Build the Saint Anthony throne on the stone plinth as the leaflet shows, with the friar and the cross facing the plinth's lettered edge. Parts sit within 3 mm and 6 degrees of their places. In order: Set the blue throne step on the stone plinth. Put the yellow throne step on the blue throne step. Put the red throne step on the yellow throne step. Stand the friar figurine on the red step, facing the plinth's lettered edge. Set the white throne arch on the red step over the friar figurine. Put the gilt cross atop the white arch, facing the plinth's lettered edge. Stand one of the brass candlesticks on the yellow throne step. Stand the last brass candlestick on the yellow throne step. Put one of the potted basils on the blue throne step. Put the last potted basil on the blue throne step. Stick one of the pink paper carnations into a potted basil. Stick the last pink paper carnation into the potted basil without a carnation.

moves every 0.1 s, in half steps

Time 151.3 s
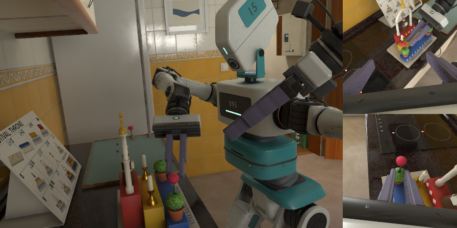C513 R497576409491564424401500512020e491527534 L530536378433564537548500588128e616551380

Re492518501
Re486534499
R498494500500500500514
R498482500
R500470498
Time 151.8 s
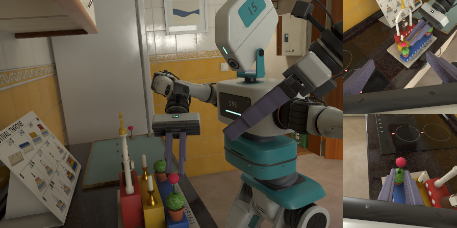C513 R497574409491564424401500512020e490530534 L530536378433564537548500588128e616551380

R499466494502500500500
R500472482506500499500
R497486464510500501500
R496500452512500503500
R496512454512500503500
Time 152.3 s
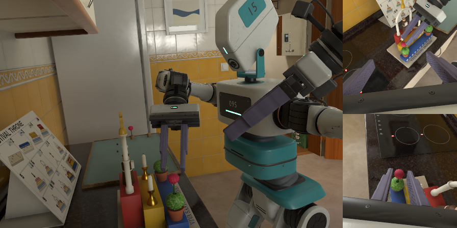C513 R496568402491569429401498512034e496529525 L530536378433564536548500588128e616551380

R497514466510500501500
R499508484
hold
R500498500
R500498500500500502490
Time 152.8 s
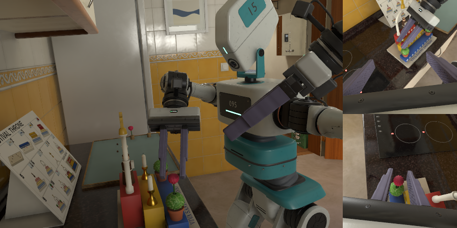C513 R496570398490573432401498512034e501531518 L530536378433564537548500588128e616551380

hold
R500500500500500500500
hold
hold
hold
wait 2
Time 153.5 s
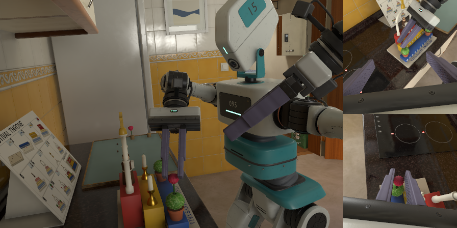C513 R496570397490573432401497511024e501531518 L530536378433564537548500588128e616551380

R500510500
R500518502
R500522502
R498526502
R498528502
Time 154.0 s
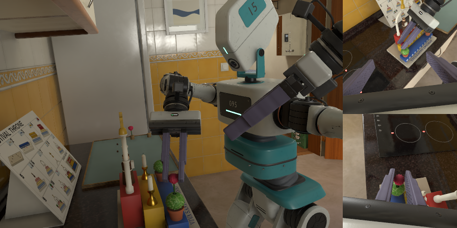C513 R496573398490572431401497511025e499532519 L530536378432564537548500588128e616551380

R498524502
R500518502
R500512502
hold
R498502502500500500500
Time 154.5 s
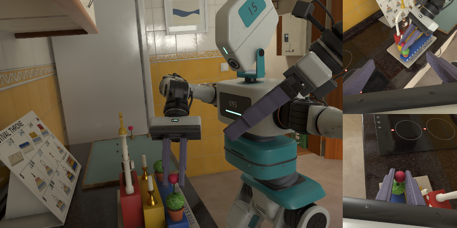C513 R496576398490572432401497511025e499533519 L530536378433564537548500588128e616551380

R498500502492502501500
R498498504486502499500
R499496506486500497500
R500496504488498497500
R500498504488498501500
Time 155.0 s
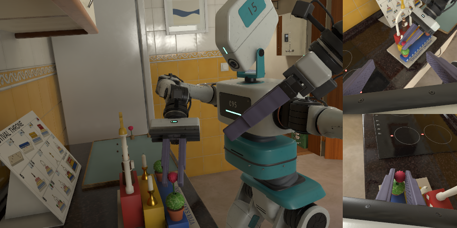C513 R496576399491565425401499512025e494534525 L530536378433564537548500588128e616551380

R500500504490500501500
R500502504488500501500
R500504504488500503500
R502504504492500503500
R502502502498500500500
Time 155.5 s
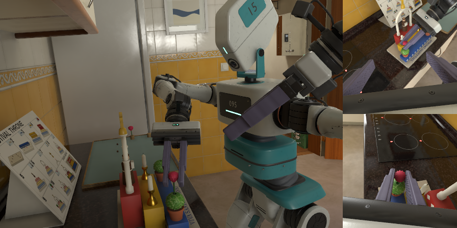C513 R496576400489557418401498512025e491534529 L530536378432564537548500588128e616551380

hold
hold
R500500498500500500509
hold
R500500500
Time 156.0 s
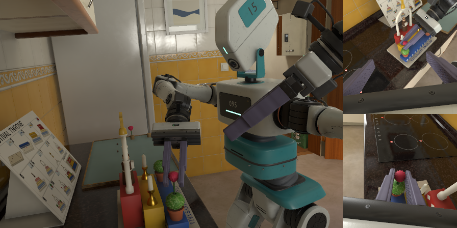C513 R496576400489557418401499512024e491534529 L530536378433564537548500588128e616551380

hold
hold
hold
hold
hold
hold
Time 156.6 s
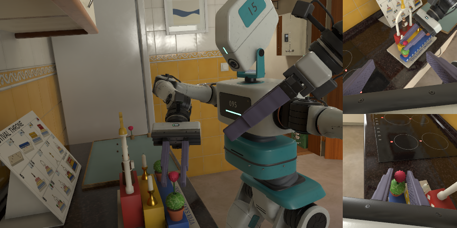C513 R496576400489557418401499512033e491534529 L530536378433564537548500588128e616551380

hold
R500500502
R504500518506500497500
R505498536512500497500
R506496540512500497500
R503498534510500497500
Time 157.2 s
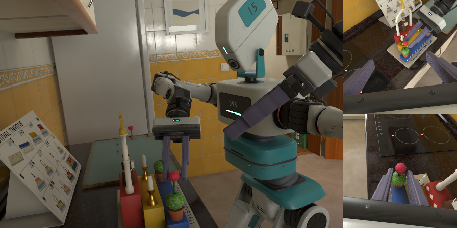C513 R497576407490563423401500512033e490532533 L530536378432564537548500588128e616551380

R502500522
hold
R502500502502500500500
R502500500502500500487
hold
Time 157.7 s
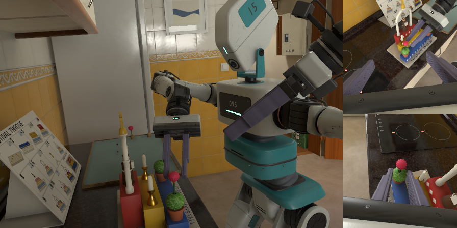C513 R497576409491564424401500512033e489531534 L530536378433564537548500588128e616551380

hold
hold
hold
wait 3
R499500494
R499500488
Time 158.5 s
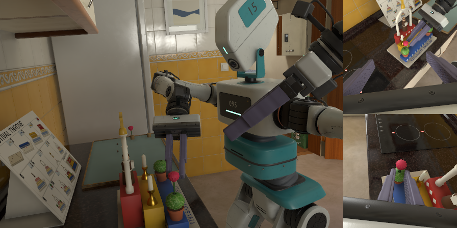C513 R497576409491564424401500512020e490531534 L530536378433564537548500588128e616551380

R497500490
R497500494
R497500494
hold
hold
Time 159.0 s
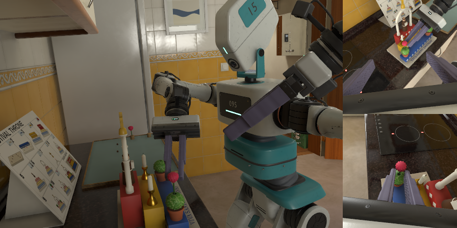C513 R497576407491564424401500512020e490531532 L530536378433564537548500588128e616551380

hold
R500500498
hold
R502500496
hold
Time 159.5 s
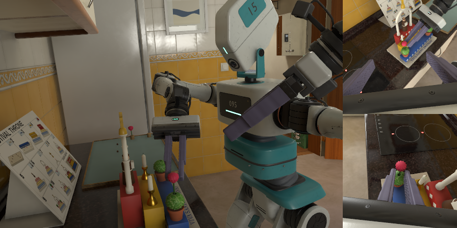C513 R497576406491564424401500512020e491531531 L530536378433564537548500588128e616551380

hold
hold
hold
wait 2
R500500498
hold
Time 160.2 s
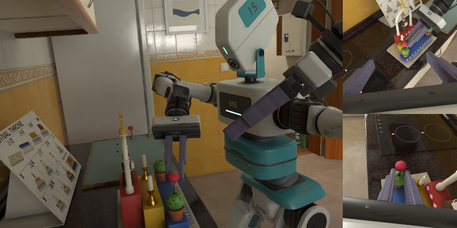C513 R497576406491564424401500512020e491532531 L530536378433564537548500588128e616551380

R500500502
R501500512
R504500520
R503500516
hold
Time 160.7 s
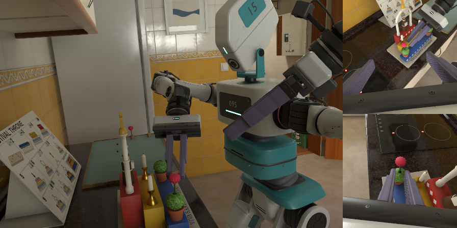C513 R498576409491564424401500512020e490531534 L530536378432564537548500588128e616551380

hold
hold
hold
R500486500500500500513
R500472500
R500466496
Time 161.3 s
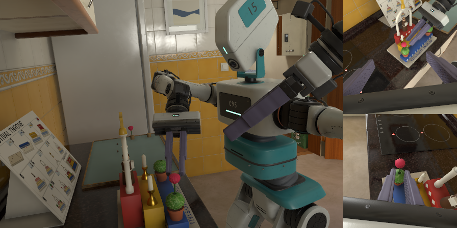C513 R497573409491564424401500512020e490530534 L530536378433564537548500588128e616551380

R501470488502500502500
R499480472509500505500
R498494458513500509500
R500506452513500509500
R498512458509500507500
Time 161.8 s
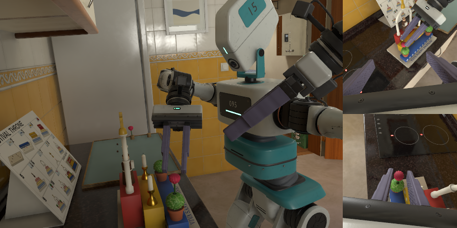C513 R497569400488570429401494512033e498528523 L530536378433564537548500588128e616551380

R498510476504500504500
hold
hold
R500500500500500500491
R500500500
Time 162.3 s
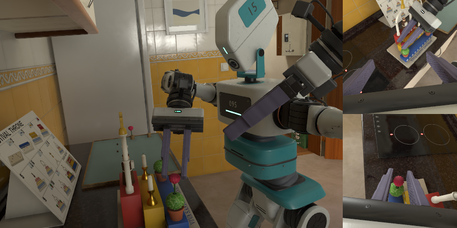C513 R497570397487571431401492511033e501530519 L530536378433564537548500588128e616551380

hold
hold
hold
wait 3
R500508502
R500518502
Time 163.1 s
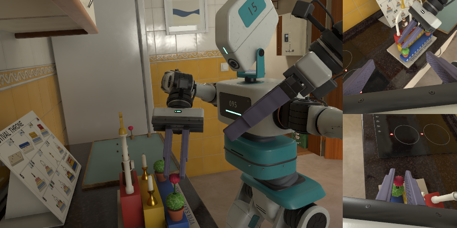C513 R497571398487571431401492511024e500530519 L530536378433564537548500588128e616551380

R498522502
R498524502
R496526502
R496524502
R498518502
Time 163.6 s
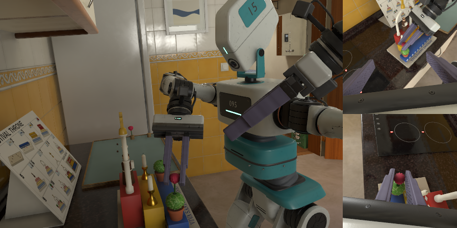C513 R497575398487571430401493511025e499531520 L530536378432564537548500588128e616551380

R500512502
R500508500
R500504500500500500500
R500498502494500497500
R496496504487500493500
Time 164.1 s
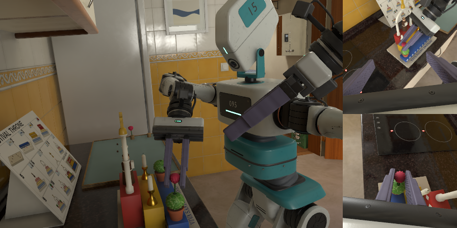C513 R497576398487570429401494512025e498532521 L530536378433564537548500588128e616551380

R494496505487500491500
R496498504489500493500
R498498502490500497500
R500500504490500501500
R500502504488500503500
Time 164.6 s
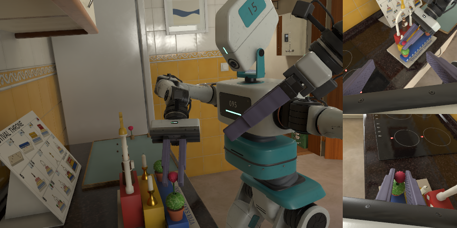C513 R496576399490562422401499512025e493534526 L530536378432564537548500588128e616551380

R500502504486500501500
R502504504
R502504502498500500500
hold
hold
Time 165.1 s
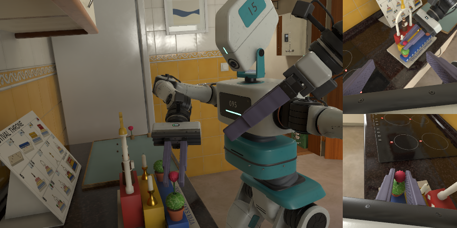C513 R496576400489557418401499512025e491534529 L530536378432564537548500588128e616551380

hold
R500500500500500500509
hold
hold
hold
R501500506502500500500
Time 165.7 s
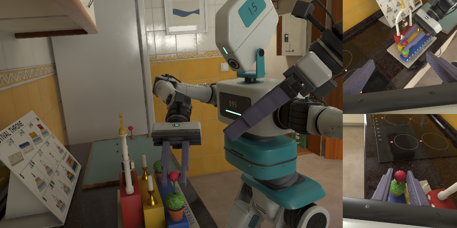C513 R496576400489557418401499512034e491534529 L530536378433564537548500588128e616551380

R502498522508500499500
R503496536512500497500
R504496540512500497500e496478522
R505498532510500497500
R504500518
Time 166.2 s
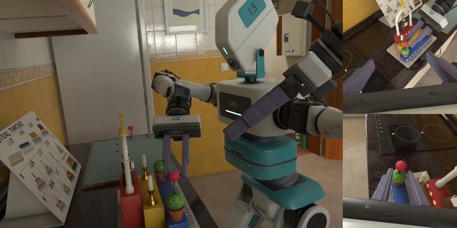C513 R498576408491564424401500512034e490530534 L530536378433564537548500588128e616551380

R501500508
hold
hold
R500500500500500500487
hold
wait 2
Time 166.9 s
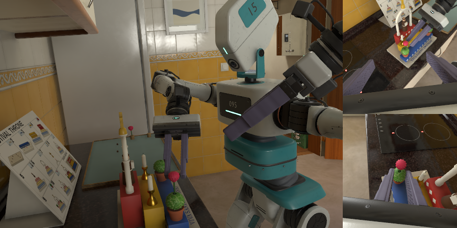C513 R497576409491564424401500512020e490530534 L530536378433564537548500588128e616551380

hold
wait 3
R499502494
R499502488
R499500488
R499498492
